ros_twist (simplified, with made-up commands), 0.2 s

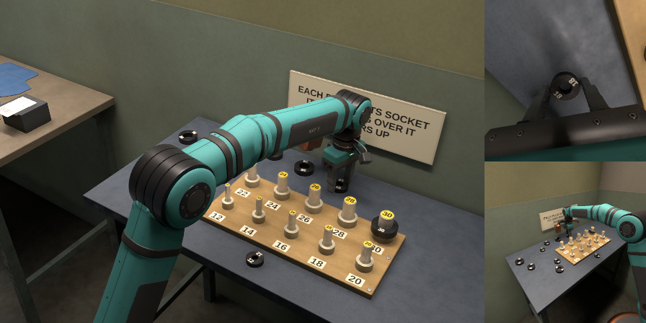R 868 -199 -2, 0 0 -100, -93 36 0, 54. Camera -194 -516 830, 71 41 -58, 50 -86 0

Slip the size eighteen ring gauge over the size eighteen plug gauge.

twist: {linear: {x: 0.000, y: 0.000, z: -0.002}, angular: {x: 0.00, y: 0.00, z: 0.00}}
gripper: {position: 0.052}
